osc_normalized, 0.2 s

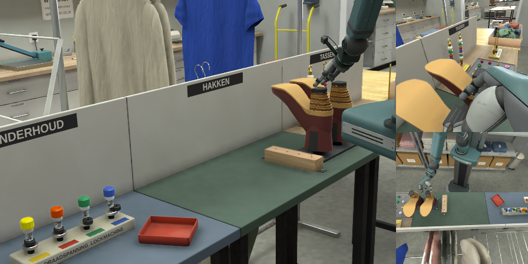R 625 -91 1069, 54 42 -73, 54 -84 -8, 31, tips 15 15 124, 15 78 126, 7 43 72. Base. Camera -925 1005 1440, 89 -36 -28, -39 -92 -4

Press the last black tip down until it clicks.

[-0.006, 0.001, -0.002, -0.033, 0.030, 0.027, 0.66, 0.000, 0.072, 0.000, 0.000, -0.079, 0.000, -0.006, -0.001, 0.003, 0.000, 0.000, 0.000]
